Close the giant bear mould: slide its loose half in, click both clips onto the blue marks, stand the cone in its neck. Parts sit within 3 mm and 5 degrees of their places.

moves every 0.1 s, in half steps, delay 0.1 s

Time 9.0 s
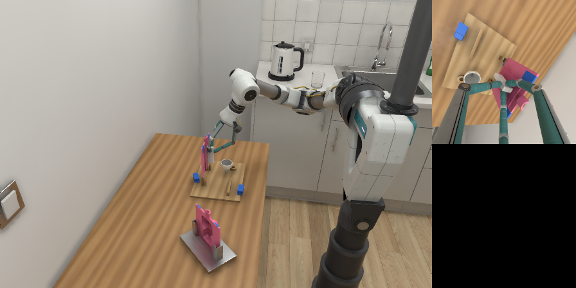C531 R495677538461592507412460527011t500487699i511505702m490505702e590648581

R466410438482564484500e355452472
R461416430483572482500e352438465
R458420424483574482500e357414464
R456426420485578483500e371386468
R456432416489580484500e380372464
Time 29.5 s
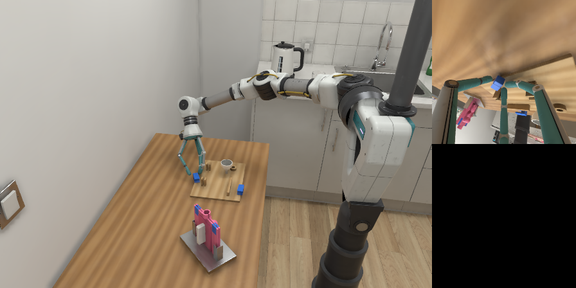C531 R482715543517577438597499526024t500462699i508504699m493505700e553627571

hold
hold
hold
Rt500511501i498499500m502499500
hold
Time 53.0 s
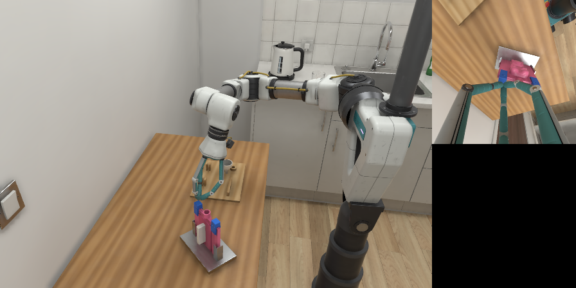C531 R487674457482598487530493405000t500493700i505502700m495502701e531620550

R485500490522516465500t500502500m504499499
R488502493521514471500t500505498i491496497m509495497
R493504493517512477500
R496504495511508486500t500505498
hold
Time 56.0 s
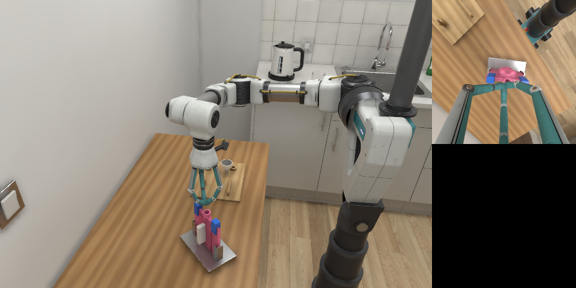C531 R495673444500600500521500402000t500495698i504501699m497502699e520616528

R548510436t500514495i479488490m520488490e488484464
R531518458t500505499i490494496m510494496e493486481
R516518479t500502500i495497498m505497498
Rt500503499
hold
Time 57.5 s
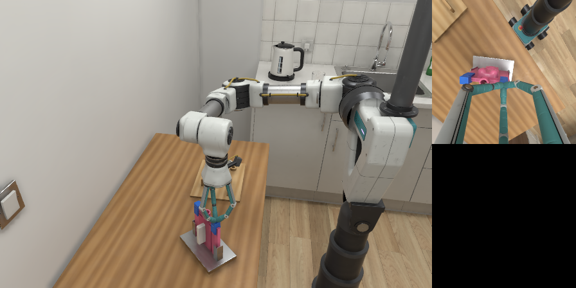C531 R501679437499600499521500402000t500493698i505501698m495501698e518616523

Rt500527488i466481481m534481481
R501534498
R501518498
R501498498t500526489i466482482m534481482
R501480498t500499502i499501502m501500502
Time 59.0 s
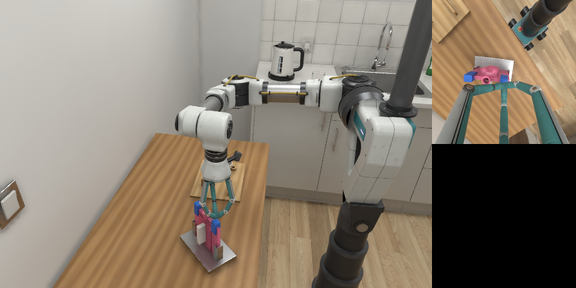C531 R500674437500600500521500402004t500489699i506503700m494503700e518614523

Rt500482504i502502500m498502500
Rt500484503
Rt500487501
Rt500488500
Rt500488500
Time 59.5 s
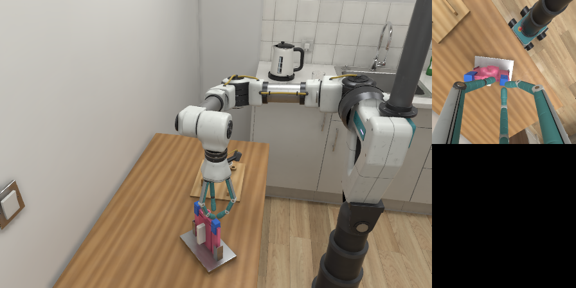C531 R500674437500600500521500402021t500466703i507504700m493504700e518614523

Rt500488499
Rt500488499
Rt500488499
Rt500488499
Rt500488498
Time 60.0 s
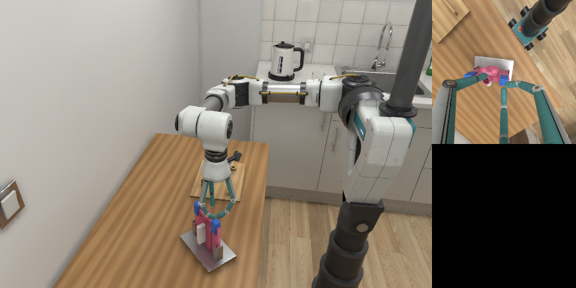C531 R500674437500600500521500402036t500443701i507504700m493504700e518614523

Rt500490498
hold
R502496497
R503484499
R503468507
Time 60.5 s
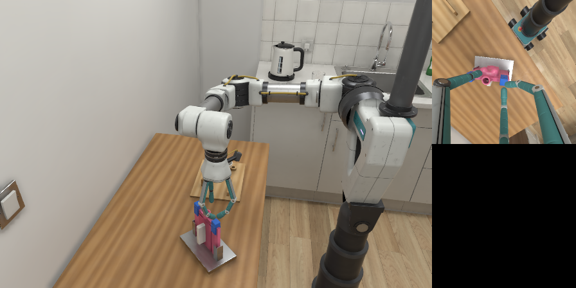C531 R500673437500600500521500402041t500435700i507504700m493504700e518614523

R507462526500502500500
R511464550501506503500
R517474582503512507500
R522486607505518510500
R525498625506522513500
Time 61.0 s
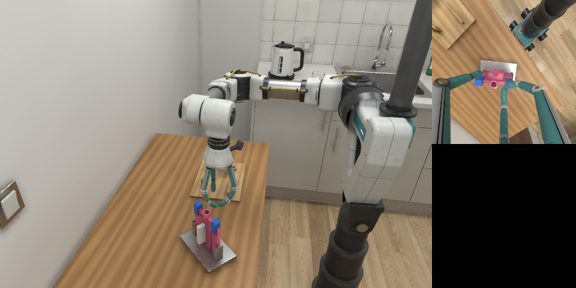C531 R502668450496600501514502401041t500435700i507504700m493504700e521610533

R527508633506526513500
R526516638508528514500
R528522639506530516500
R527526636506530516500
R527528636505530518500
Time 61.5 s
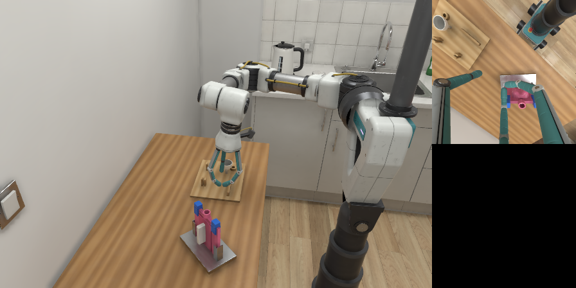C531 R506671475487599505497505400041t500435700i507504700m493504700e535611557

R526532635505528518500
R524536634504528517500e618506608
R525538632504528517500e625504601
R522540633503530518500e636502596
R524544631503530518500
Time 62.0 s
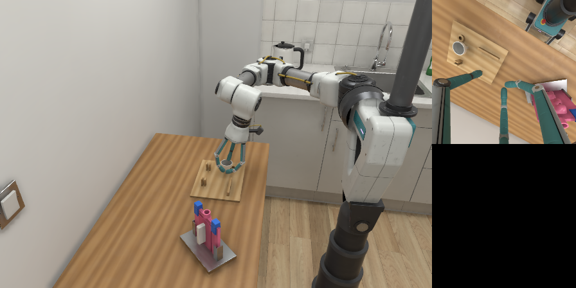C531 R510679505476596512475505403041t500435700i507504700m493504700e557613577

R522546633503528518500
R519550631502528520500
R518554628502528520500
R513560622500524519500
R509562612500520514500
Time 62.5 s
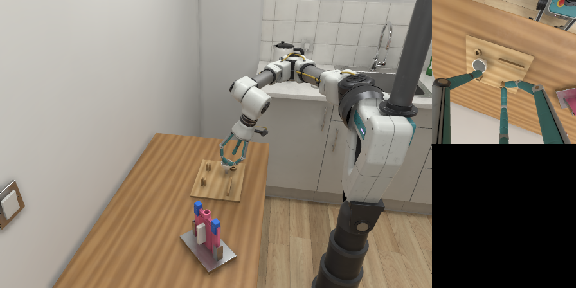C531 R512690531467593517457501410041t500435700i507504700m493504700e585614590

R501560588501514510500
R496552562
R496534533
R498518515
hold
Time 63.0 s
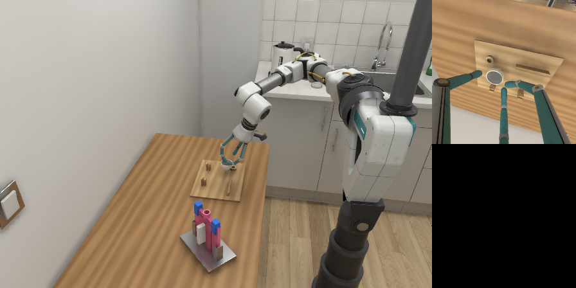C531 R512698542465592519453500412041t500435700i507504700m493504700e596614592

hold
hold
hold
R496514500
R487530501501502503500
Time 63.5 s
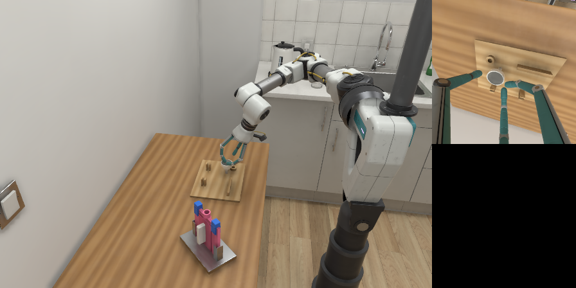C531 R511699542464592519453500412041t500435700i507504700m493504700e596614592

R483542504
R482542505
R488530504
R494516501500500500500
hold
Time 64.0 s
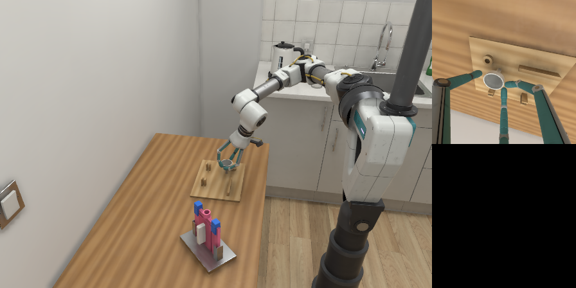C531 R508706543464591519452500412041t500435700i507504700m493504700e593616592

hold
hold
Rt500510500i498499500m502499500
hold
Rt500509500
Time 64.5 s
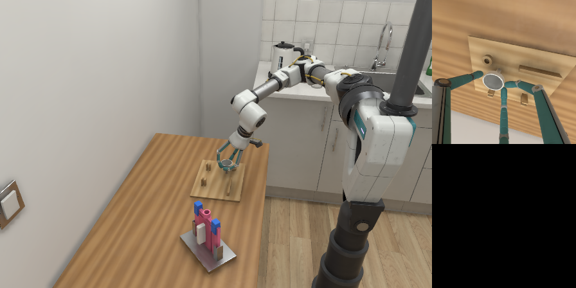C531 R508706543464591519452500412034t500443700i506504700m494504700e593617592

Rt500506500
Rt500509500
Rt500510500i498498499m502498499
Ri498496499m502496499
Ri497494498m502494498
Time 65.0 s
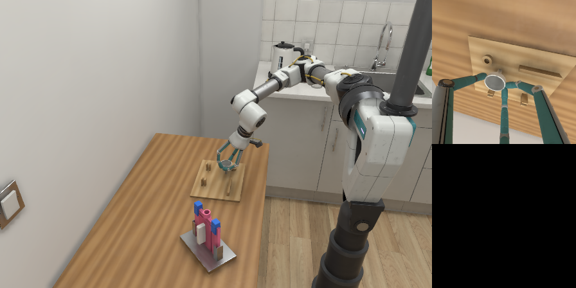C531 R508706543464591519452500412032t500448700i506505700m494505700e593617592

Ri497492498m502492497
Rt500506499i497491497m503491497
hold
hold
hold
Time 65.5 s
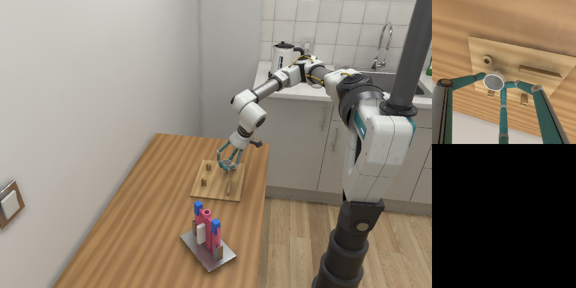C531 R508706543464591519452500412031t500446699i505502699m494502699e593617592

R502478497
R503456495e508478503
R501436484500498500500e505476503
R499428468500494500500
R495422440499488497500
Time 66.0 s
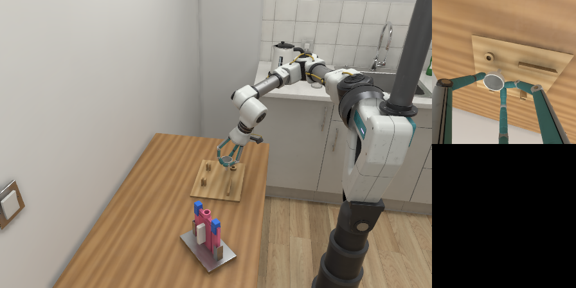C531 R508697541464591518454499411031t500446699i505502699m494502699e593614592

R491420414500480496500
R488420393500472496500
R486424380500466496500
R488430374499462494500e416492475
R487434371498462496500e410490467
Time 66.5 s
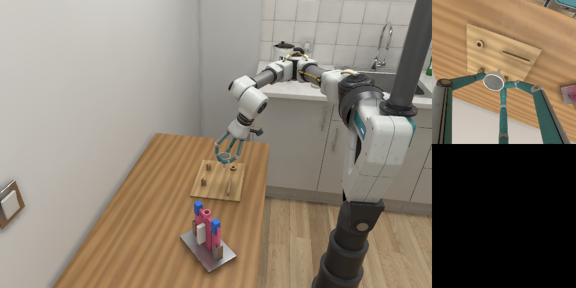C531 R505683519463592511472500404031t500446699i505502699m494502699e579613588

R486438368499462497500e404488461
R486442368499462497500e403490455
R488446367498462499500e405488449
R486450365498462499500
R487452364497462501500
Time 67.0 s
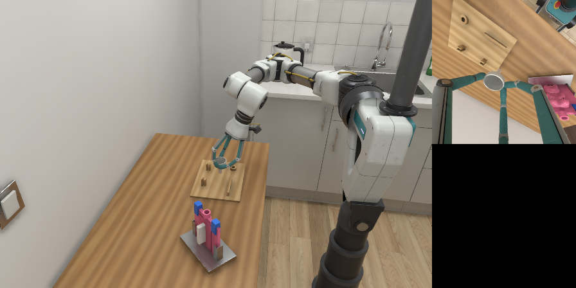C531 R502673493463593501498500400031t500446699i505502699m494502699e558611578

R486454361499462502500
R486458361498462503500
R486462361498460503500e418486420
R487466359498460503500
R487472359500462504500
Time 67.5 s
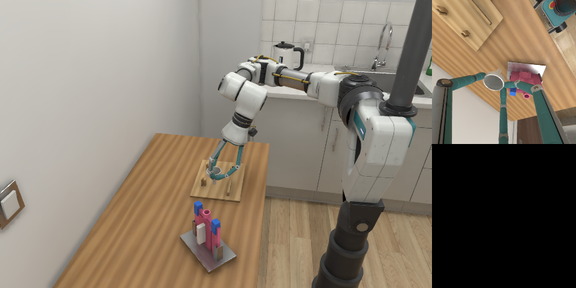C531 R499665466463592490524499403031t500446699i505502699m494502699e539608561

R488482362500466504500
R486492368498472506500
R490502389498480503500
R493510415498488503500
R498510447e481504467
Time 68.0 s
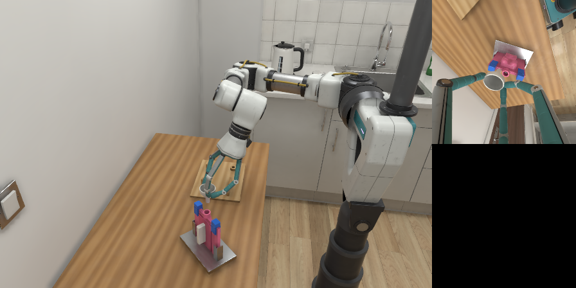C531 R496664444463592484538499408031t500446699i505502699m494502699e526609543

hold
hold
hold
hold
R501500498
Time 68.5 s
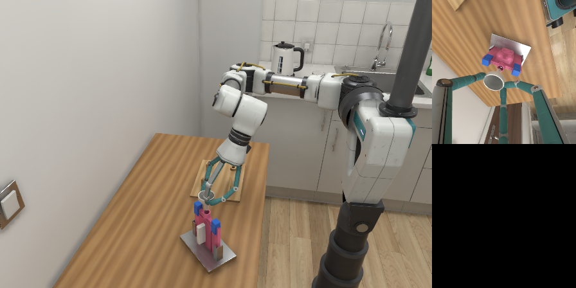C531 R496665441463591483539499408031t500446699i505502699m494502699e525609541

R502504497
R502508497
R502512497503500499500
R502514497
R502514497
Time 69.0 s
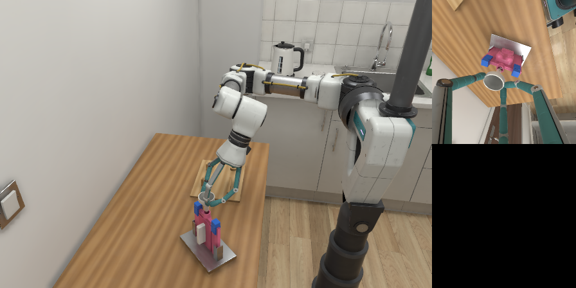C531 R496667441463592484539500408031t500446699i505502699m494502699e525609541

R501514498
R503514499
R503514499
R502514497
R502514497
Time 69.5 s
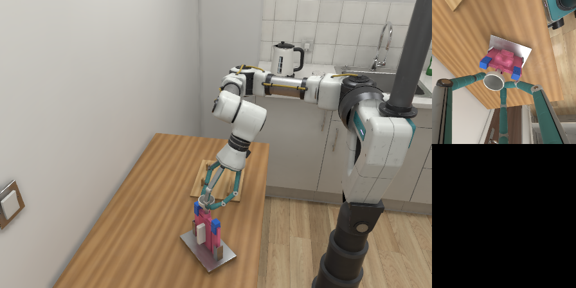C531 R496670441463592484539500408031t500446699i505502699m494502699e525611541

R502514497
R502512497
hold
hold
hold
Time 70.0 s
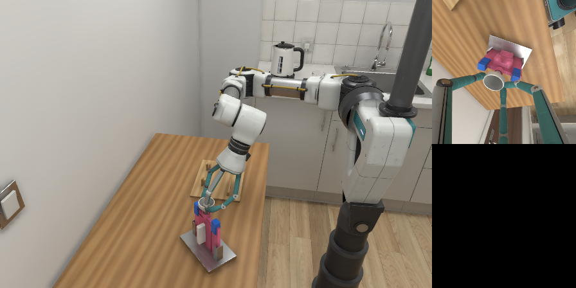C531 R496672441463592484539500408031t500445699i505502699m494502699e525612541

Rt500490499i503502499m497502499
hold
Rt500490499
Rt500494500i505503501m495504501
Rt500497501i506504502m495504502
